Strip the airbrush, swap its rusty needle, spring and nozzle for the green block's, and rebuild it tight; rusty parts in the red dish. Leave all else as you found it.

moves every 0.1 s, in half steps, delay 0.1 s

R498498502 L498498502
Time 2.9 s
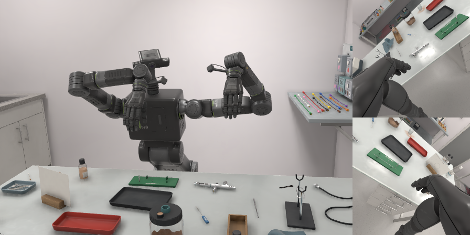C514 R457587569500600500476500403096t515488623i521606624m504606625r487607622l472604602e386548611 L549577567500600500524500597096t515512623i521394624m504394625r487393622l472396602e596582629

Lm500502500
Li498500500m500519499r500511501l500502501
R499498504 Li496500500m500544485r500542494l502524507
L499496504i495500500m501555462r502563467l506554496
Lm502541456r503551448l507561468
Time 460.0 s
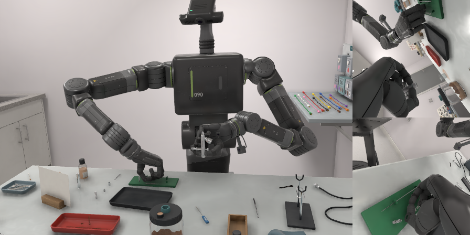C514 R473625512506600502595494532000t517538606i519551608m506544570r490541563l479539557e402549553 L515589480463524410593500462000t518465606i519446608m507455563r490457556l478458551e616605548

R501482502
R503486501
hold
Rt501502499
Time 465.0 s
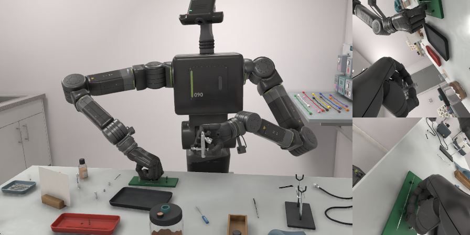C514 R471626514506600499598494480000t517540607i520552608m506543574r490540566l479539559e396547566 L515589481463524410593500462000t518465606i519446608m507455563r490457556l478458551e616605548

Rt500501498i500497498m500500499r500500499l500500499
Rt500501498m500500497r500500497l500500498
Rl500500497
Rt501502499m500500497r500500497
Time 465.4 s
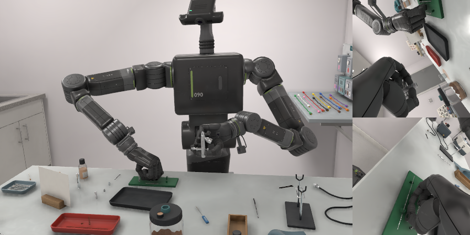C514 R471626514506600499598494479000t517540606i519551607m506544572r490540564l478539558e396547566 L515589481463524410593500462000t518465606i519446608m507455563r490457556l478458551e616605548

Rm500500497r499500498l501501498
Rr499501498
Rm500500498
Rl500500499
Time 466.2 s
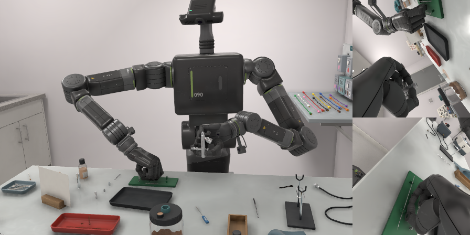C514 R471626514506600499598494480000t518540606i519551607m506544568r490541561l478540555e396547566 L515589481463524410593500462000t518465606i519446608m507455563r490457556l478458551e616605548

R502496499
R502492499
R503488501
R503486501
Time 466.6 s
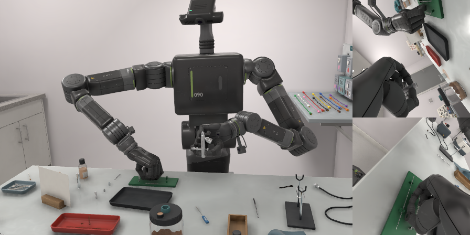C514 R471625513506600499598494480000t518540606i519551607m506544568r490541561l478540555e396547566 L515589480463524410593500462000t518465606i519446608m507455563r490457556l478458551e616605548

R502488499
R502492499
hold
hold
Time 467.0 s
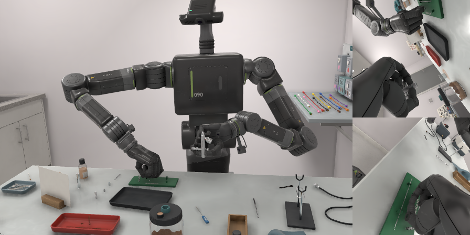C514 R471624513506600499598494479000t518540606i519551607m506544568r490541561l478540555e396546567 L515589481463524410593500462000t518465606i519446608m507455563r490457556l478458551e616605548

R501490502
R501484502
R496476500500490500500
R488472497500478500500e500488496
R471476493500454500500
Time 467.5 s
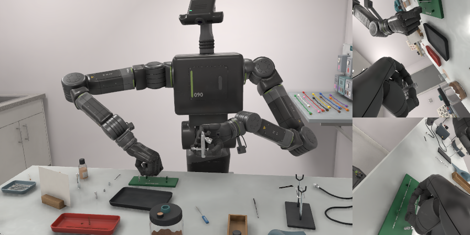C514 R471621514506600499598494482000t518540606i519551607m506544568r490541561l478540555e395546568 L515589481463524410593500462000t518465606i519446608m507455563r490457556l478458551e616605548

R458484488500432500500
R448494486500416500500t500502499
R443498484500406500500
R441502485500402500500e536502423
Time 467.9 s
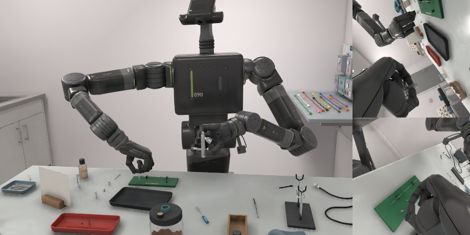C514 R462618512506600501597494525000t518540606i519551607m506544568r490541561l478540555e398545562 L514589481463524410593500462000t518465606i519446608m507455563r490457556l478458551e616605548

R441504485501402502500
R442504487501404502500t500501499
R444510488501410502500
R454518490501426502500
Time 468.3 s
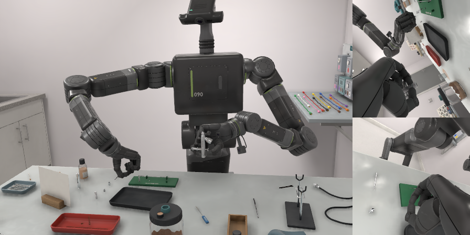C514 R450618508505600504558494581000t517540606i519551607m506544568r490541561l478540555e405546548 L515589480463524410593500462000t518465606i519446608m507455563r490457556l478458551e616605548

R467526495502448504500e523504468
R482532499500470504500
R494532501
R501526502
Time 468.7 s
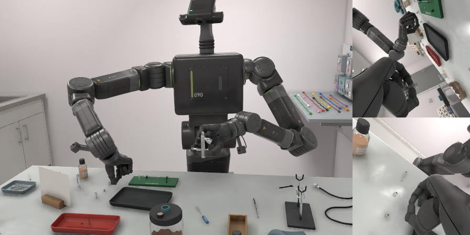C514 R442624507502600506522493597000t517539606i519551607m506544568r490541561l478540555e409547541 L515589480463525410593500462000t518465606i519446608m507455563r490457556l478458551e616605548

R503516501
R503506501
R503502501
hold
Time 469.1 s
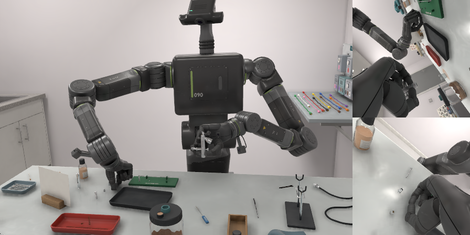C514 R442628507502600506521494597000t517539606i519551607m506544568r490541561l478540555e410549540 L514589480463524410593500462000t518465606i519446608m507455563r490457556l478458551e616605548

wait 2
Ri500500499
Rt500498500i499504500m500500502r500500502l500500502
Rt500494501i499509501m500501503r500498503l500500503
Rt500493502i498510501m500501504r500498503
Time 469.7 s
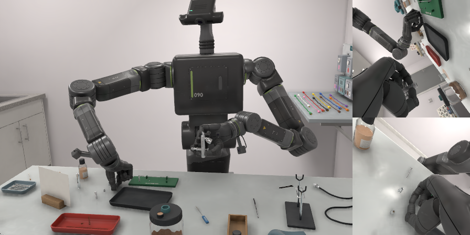C514 R442628507501600506521494597000t517538606i519553607m506544569r490541562l478540556e410550540 L515589480463524410593500462000t518465606i519446608m507455563r490457556l478458551e616605548

Rt500495501i499507501m500500502r500499503
Rt500496500m500500502l500500501
Ri500501500
Rm500500502r500501501
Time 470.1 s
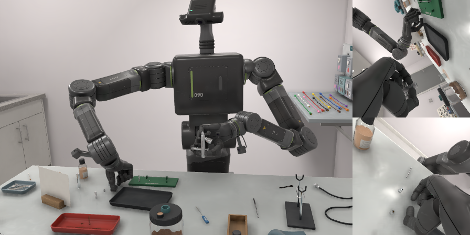C514 R442628507501600506522494597005t517533606i518562608m507544573r490539565l478540558e410549540 L515589480463524410593500462000t518465606i519446608m507455563r490457556l478458551e616605548

Rt501499501l501499501
Rm500499501
Rt500501500i500498499m500499499r500501499l501500500
Ri500499500m499500500r500500501l500500501
hold
Rt500501500m500500501r500500501
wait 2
Rt500500501
hold
R502498504
hold
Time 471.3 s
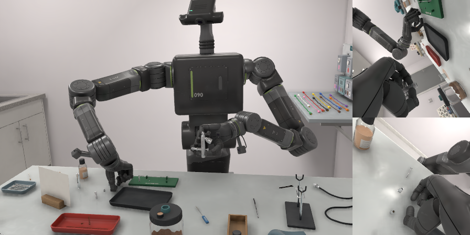C514 R442628507501600506522494597004t517533606i518561608m506543574r490540567l478539560e410549540 L515589480463524410593500462000t518465606i519446608m507455563r490457556l478458551e616605548

hold
hold
R501492502
R502484504
R503470503500502500500
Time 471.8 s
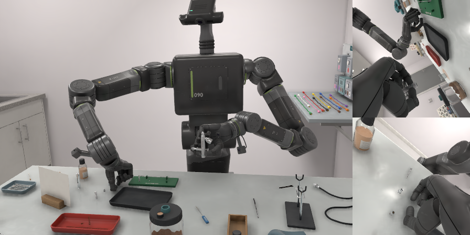C514 R442627507501600506522494597004t517533607i518561608m506543574r490540567l478539560e410549540 L515589480463524410593500462000t518465606i519446608m507455563r490457556l478458551e616605548

R507460501500506500500
R516458502500524500500
R527466506500544500500e482484523
R540478511500570500500e473490538
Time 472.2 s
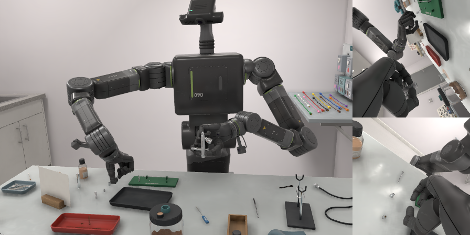C514 R444620507502600506532494594004t517533607i518561608m506543574r490540567l478539560e408547542 L515589480463524410593500462000t518465606i519446608m507455563r490457556l478458551e616605548

R551490510500590500500e466494552
R556496512500600500500
R558496512499604498500
R560496511499606498500
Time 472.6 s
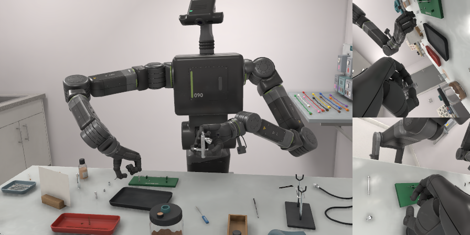C514 R454619509504600504582494557004t517533607i518561608m506543574r490540567l478539560e402546551 L514589480463524410593500462000t518465606i519446608m507455563r490457556l478458551e616605548

R560496511499604498500
R555498511498596501500e475488568
R549498511498586501500e482486554
R541498508499568498500e490488533
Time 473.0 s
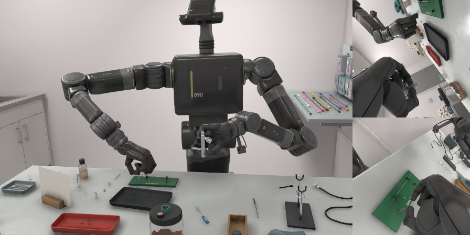C514 R465618511505600500599495490004t517533607i518561608m506543574r490540567l478539560e396545566 L515589481463524410593500462000t518465606i519446608m507455563r490457556l478458551e616605548

R528498505498546496500e495498522
R514496502497522499500e497498512
R505498502500508500500
R503498501500502500500
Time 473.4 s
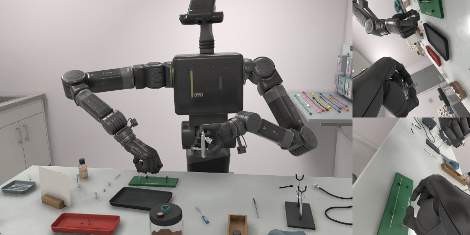C514 R470618512505600497592494462004t517533607i518561608m506543574r490540567l478539560e394543571 L515589481463524410593500462000t518465606i519446608m507455563r490457556l478458551e616605548

hold
hold
R502500499500506500500
R502502499500512500500
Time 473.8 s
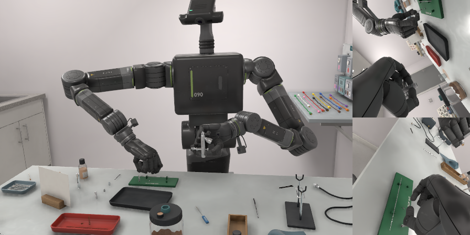C514 R470618512506600497592494462004t517533607i518561608m506543574r490540567l478539560e394543572 L515589481463524410593500462000t518465606i519446608m507455563r490457556l478458551e616605548

R502508499500516500500
R501512497500516500500
R502518499500512500500
R503520501500506500500
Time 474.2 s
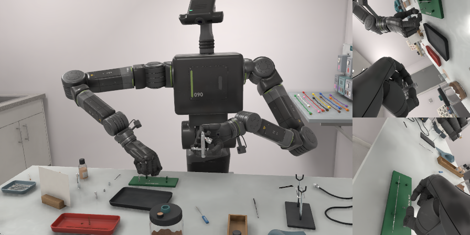C514 R470620511506600497587494452004t517533607i518561608m506543574r490540567l478539560e394544572 L515589481463524410593500462000t518465606i519446608m507455563r490457556l478458551e616605548

R501520502
R500518500
R502516499
R502512499
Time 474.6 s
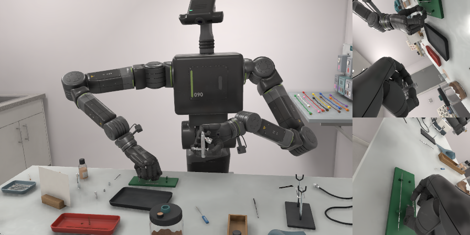C514 R470625511506600497587494450004t517533607i518561608m506543574r490540567l478539560e395545571 L515589481463524410593500462000t518465606i519446608m507455563r490457556l478458551e616605548

R503506501
R503502501
hold
hold
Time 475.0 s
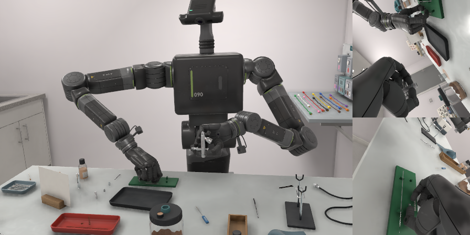C514 R470626511506600497587494451004t517533606i518561608m506543574r490540567l478539560e395545570 L515589481463524410593500462000t518465606i519446608m507455563r490457556l478458551e616605548

Rt500499500
hold
hold
Rt501498501
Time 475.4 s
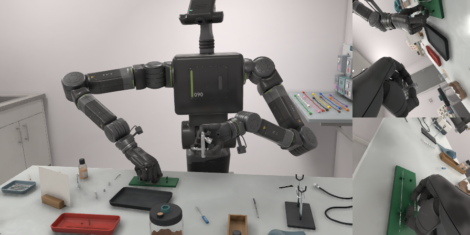C514 R470626511506600497587494451004t517533606i518561608m506543574r490540567l478539560e395545570 L515589481463524410593500462000t518465606i519446608m507455563r490457556l478458551e616605548

hold
hold
hold
hold
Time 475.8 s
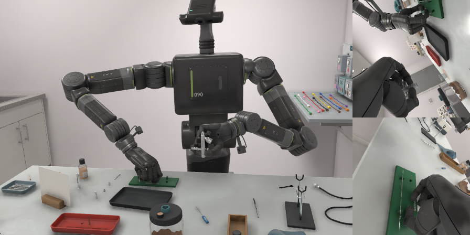C514 R470626511506600497587494451004t518533606i518561608m506543574r490540567l478539560e395545570 L515589481463524410593500462000t518465606i519446608m507455563r490457556l478458551e616605548

hold
hold
hold
Rt499499502
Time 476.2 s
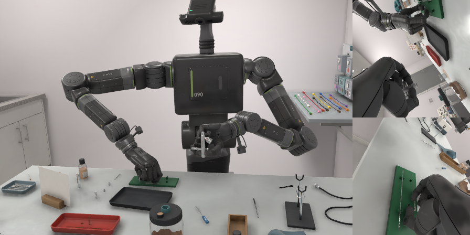C514 R470626511506600497587494451004t518533606i518561608m506543574r490540567l478539560e395545570 L515589481463524410593500462000t518465606i519446608m507455563r490457556l478458551e616605548

hold
hold
hold
hold
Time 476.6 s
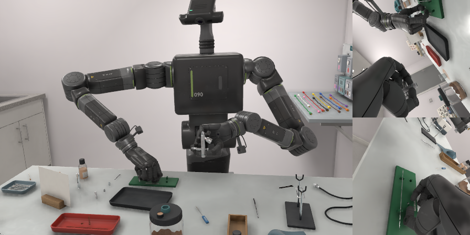C514 R470626511506600497587494451004t517533606i518561608m506543574r490540567l478539560e395545570 L515589481463524410593500462000t518465606i519446608m507455563r490457556l478458551e616605548

hold
hold
hold
Rt500498502
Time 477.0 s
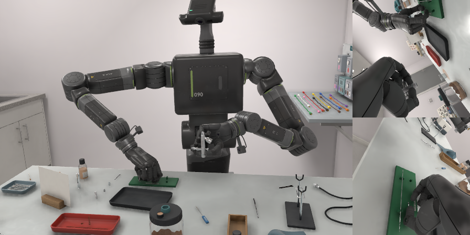C514 R470626511506600497587494451004t517533606i518561608m506543574r490540567l478539560e395545570 L515589481463524410593500462000t518465606i519446608m507455563r490457556l478458551e616605548

hold
Rt500498501
hold
hold
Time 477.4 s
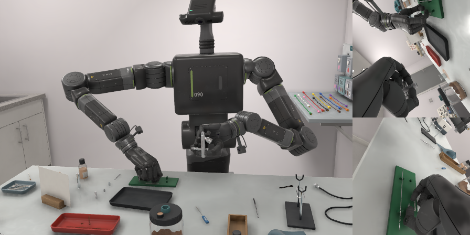C514 R470626511506600497587494451004t517533606i518561608m506543574r490540567l478539560e395545570 L515589481463524410593500462000t518465606i519446608m507455563r490457556l478458551e616605548

Rt500498501
hold
R500500500
hold
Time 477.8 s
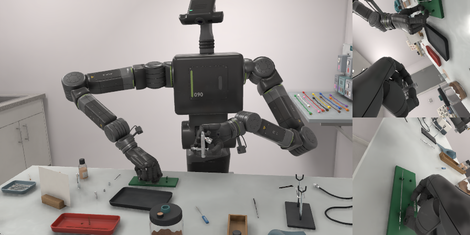C514 R470626511506600497587494451004t517533606i518561608m506543574r490540567l478539560e395545570 L515589481463524410593500462000t518465606i519446608m507455563r490457556l478458551e616605548

Rt501498502
hold
hold
Rt500501501i500497500
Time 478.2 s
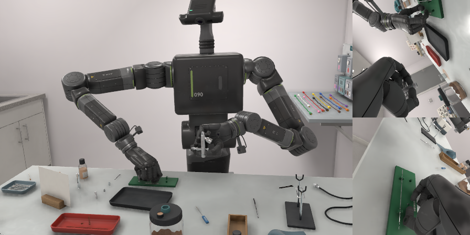C514 R470626511506600497587494451005t518532607i518561608m506543574r490540567l478539560e395545570 L515589481463524410593500462000t518465606i519446608m507455563r490457556l478458551e616605548

Rt500505500i501495500
Ri501495500
R502502499i501494500
Ri500495500
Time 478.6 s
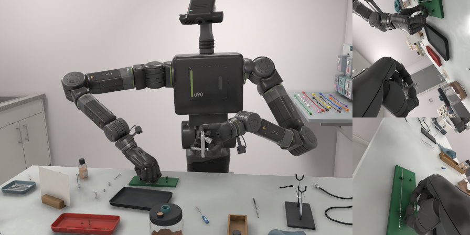C514 R469626511506600497587494450000t518535607i519556608m506543574r490540567l478539560e395545571 L514589481463524410593500462000t518465606i519446608m507455563r490457556l478458551e616605548

Ri500495500
Rt499502500
Rt499503500
Rt499504500
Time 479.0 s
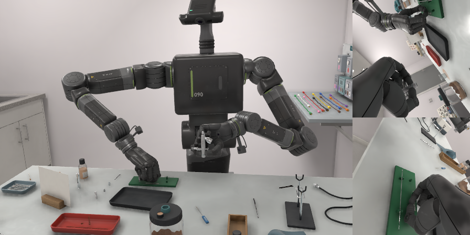C514 R470626511506600497587494451000t518537607i519552608m506543574r490540567l478539560e395545570 L515589481463524410593500462000t518465606i519446608m507455563r490457556l478458551e616605548

Rt500505500
Rt500500499i500499499
Rt501502498i501496498m500500498r500500498l500500498
Rm500500497r500500497
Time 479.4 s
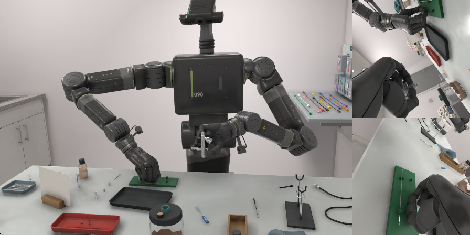C514 R470626511506600497587493450000t517539606i519552608m506543574r490540566l478539560e395545570 L515589481463524410593500462000t518465606i519446608m507455563r490457556l478458551e616605548

Rm500500497r500500497l501500497
R501500502m500500497r500500497
Rm500500497r500500497l501501498
Rm500500497l500500498
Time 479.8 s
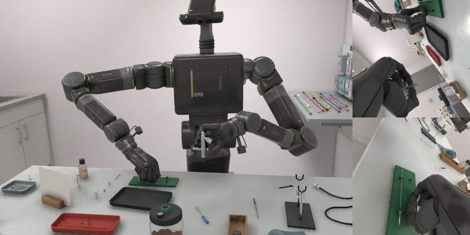C514 R470626511506600497587494450000t518540606i520550607m507543570r490540563l479539557e395545570 L515589481463524410593500462000t518465606i519446608m507455563r490457556l478458551e616605548

Rr500501498l500501498
Rm500501498
Rr500501499
hold
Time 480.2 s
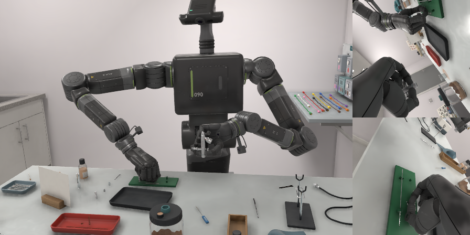C514 R470626511506600497587494451000t518540606i520550607m507544567r490541561l479541555e395545570 L515589481463524410593500462000t518465606i519446608m507455563r490457556l478458551e616605548

hold
R501498502
R501494502
R503490501
R502486499i500498499
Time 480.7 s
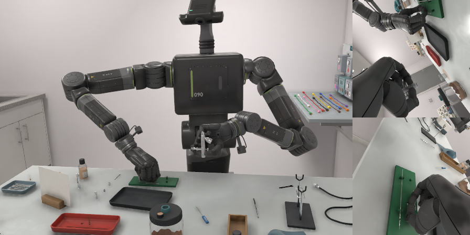C514 R469626511506600497587494450000t518539606i520550608m507544567r490541560l479541555e395545571 L515589481463524410593500462000t518465606i519446608m507455563r490457556l478458551e616605548

R502486499
R503488501
hold
hold
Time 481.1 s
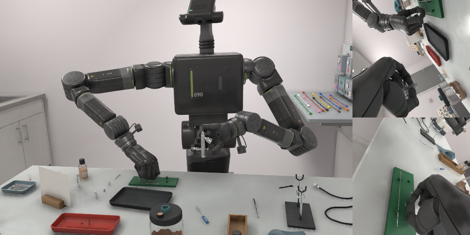C514 R469624511506600497587494450000t518539606i519550608m507544567r490541560l479541555e394545571 L515589481463524410593500462000t518465606i519446608m507455563r490457556l478458551e616605548

hold
hold
Rm500500501
R504500498
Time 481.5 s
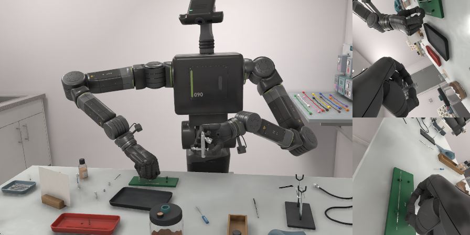C514 R469624511506600497587494451000t518539606i519550608m507544567r490541560l479541555e394545572 L515589481463524410593500462000t518465606i519446608m507455563r490457556l478458551e616605548

hold
R502498499t500502499i500499499
hold
hold
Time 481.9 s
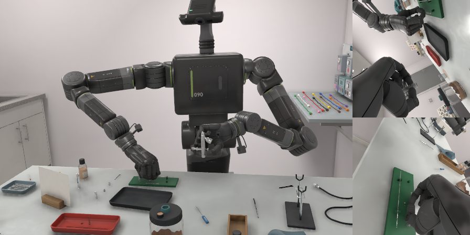C514 R470624511506600497587494451000t517539606i519551608m507544568r490541560l479541555e395545571 L515589481463524410593500462000t518465606i519446608m507455563r490457556l478458551e616605548

hold
R503498501t500501499i500499499l500500501
R504498505500496500500t500498500i500504500m500500502r500500502l500500502
R505500506500492500500t500494500i499509500m500501503
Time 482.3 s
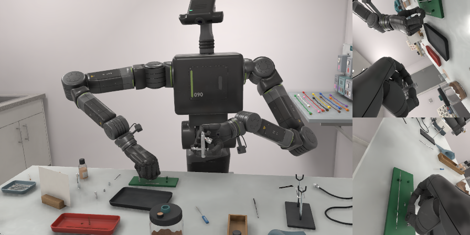C514 R470624511506600497587494451000t517539606i519551608m507544568r490541560l479541555e395545571 L515589481463524410593500462000t518465606i519446608m507455563r490457556l478458551e616605548

R506502508501492502500t500493500i498510500m499501504
R505504506501494502500i499507500m500500502r500500502l500500502
R505508506500496500500m500500502
R503508503r500500502
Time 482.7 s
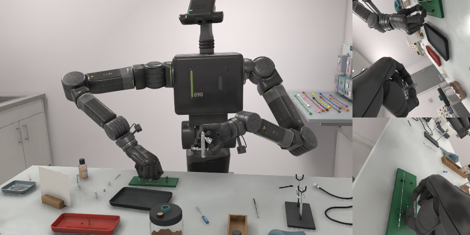C514 R470624512505600497589494455005t517533606i518561608m506545572r490541563l478541557e395545571 L515589481463524410593500462000t518465606i519446608m507455563r490457556l478458551e616605548

R503508501m500500501r500500502l500499501
Rm500499501
R500502500r500499501
Rt501501501m500499501r500499501l501499501
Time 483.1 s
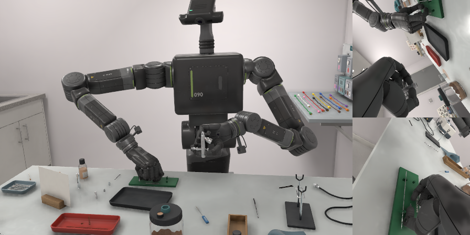C514 R470626512506600497589494456006t517532606i518562608m506544573r490541565l478540559e395546570 L515589481463524410593500462000t518465606i519446608m507455563r490457556l478458551e616605548

hold
R503500501
Rt500500501
hold
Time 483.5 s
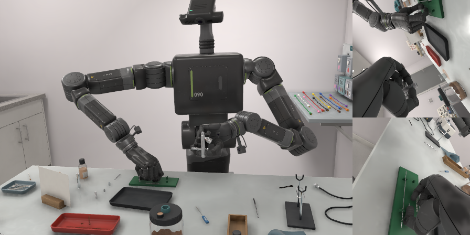C514 R470626512506600497589494456004t518534606i518562608m507544574r490540566l479539560e395546570 L515589481463524410593500462000t518465606i519446608m507455563r490457556l478458551e616605548

Rt500499501
R502498499
R500496500
R501496502t500498501
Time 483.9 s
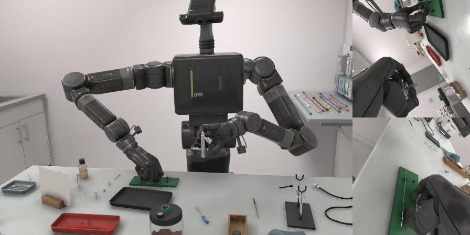C514 R470626512506600497589494456004t518534606i518562608m507544574r490540566l479539560e395546570 L515589481463524410593500462000t518465606i519446608m507455563r490457556l478458551e616605548

R502498504
R501500502t500499500
Rt500500499
R503500501
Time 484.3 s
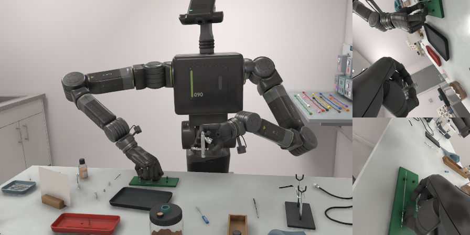C514 R470626513506600497589494456005t518533606i518562608m507544574r490540566l479539560e395545571 L515589481463524410593500462000t518465606i519446608m507455563r490457556l478458551e616605548

hold
hold
Rt500500501
hold
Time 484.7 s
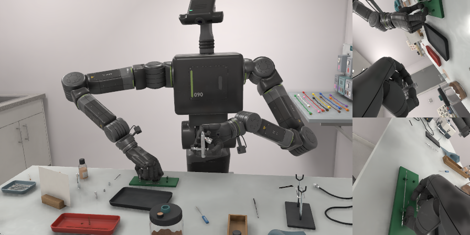C514 R470626513506600497589494456005t518533606i518562608m507544574r490540566l479539560e395546571 L515589481463524410593500462000t518465606i519446608m507455563r490457556l478458551e616605548

hold
hold
hold
hold
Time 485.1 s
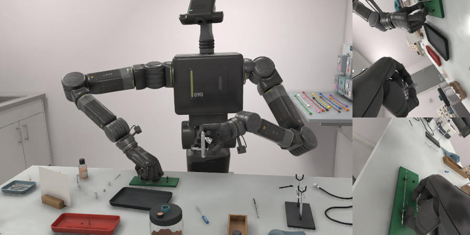C514 R470626513506600497589494456005t518533606i518562608m507544574r490540566l479539560e395546571 L515589481463524410593500462000t518465606i519446608m507455563r490457556l478458551e616605548

hold
hold
hold
hold
